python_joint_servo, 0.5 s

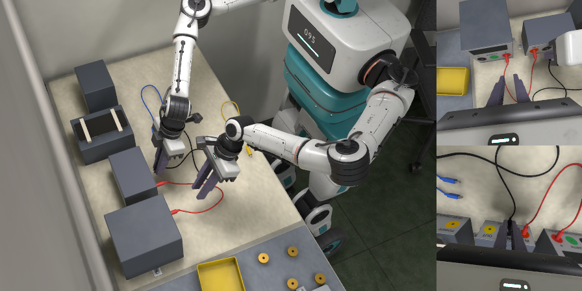R joints 90 7 -112 65 83 -63 68, 604 -40 54, 28 -2 -96, 8 100 0, 11. L joints 100 31 -115 104 -113 60 77, 547 119 112, 44 -4 -90, -9 -100 0, 25. Torso joints 388. Base. Camera 874 779 1354, -29 -50 -81, -88 48 2
right.servo_j([1.562, 0.120, -1.948, 1.138, 1.446, -1.103, 1.179])
right.gripper.move(0.011)
left.servo_j([1.748, 0.548, -2.007, 1.823, -1.981, 1.052, 1.345])
left.gripper.move(0.025)
torso.move(0.388)
base.move(0.000, 0.000, 0.000)

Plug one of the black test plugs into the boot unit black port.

right.servo_j([1.537, 0.087, -1.923, 1.007, 1.472, -1.107, 1.077])
right.gripper.move(0.000)
left.servo_j([1.746, 0.546, -2.007, 1.817, -1.978, 1.050, 1.341])
